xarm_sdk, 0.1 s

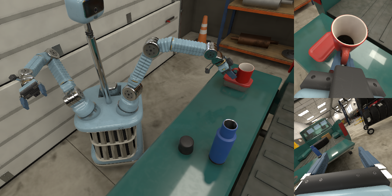R 319 -262 237, 87 49 -7, 45 -83 -32, 94. L 192 810 158, 14 69 -71, 96 -28 -8, 18. Camera 1011 262 815, -73 3 -68, 9 99 -6
right.set_servo_cartesian([318.9, -261.9, 236.7, -102.4, -71.0, -48.6])
right.set_gripper_position(850)
left.set_servo_cartesian([191.7, 810.3, 157.6, -173.2, -44.5, 69.1])
left.set_gripper_position(163)

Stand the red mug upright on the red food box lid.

right.set_servo_cartesian([319.0, -262.0, 236.6, -102.3, -70.9, -48.8])
left.set_servo_cartesian([142.6, 831.6, 143.8, -177.7, -43.3, 79.7])
left.set_gripper_position(1)
